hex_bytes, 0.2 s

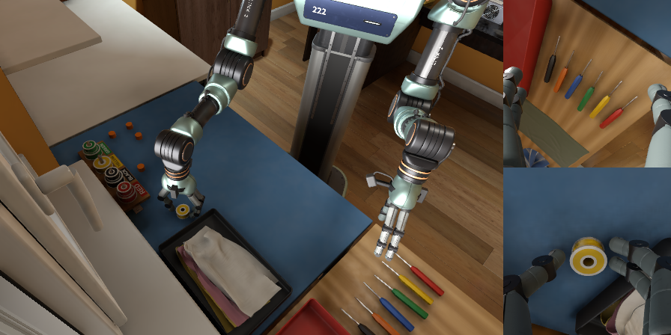R -150 818 513, -1 100 -9, 99 0 -16, 46, tips 0 -32 146, 12 31 146, -12 31 147. L 339 672 375, -15 92 -38, 33 40 85, 126, tips 0 75 145, 12 -74 147, -12 -74 147. Base. Camera 837, 4 77 63, 100 -5 0

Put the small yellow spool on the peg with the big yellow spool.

800800800800800800B4080084E8018007C58018007C0800800800800800800800000800800800800800800800800800800800800
